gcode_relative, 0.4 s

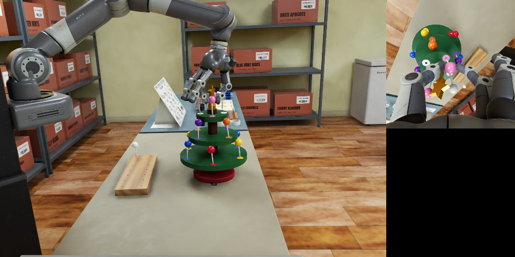R 570 -352 332, -16 6 -98, -96 22 17, 25, tips 0 -26 176, 30 101 174, 0 23 179, -30 100 174. Base. Camera -308 -1205 580, 65 71 -28, 73 -68 -4

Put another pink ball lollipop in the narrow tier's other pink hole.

G91 G1 X0.7 Y-1.3 Z4.8 A0.4 B-0.8 C0.0 S41.3
M100 (thumb) 0.0 -9.9 0.2
M100 (index) 0.0 11.4 -6.2
M100 (middle) 0.0 11.2 0.2
M100 (ring) 0.0 11.1 -7.1
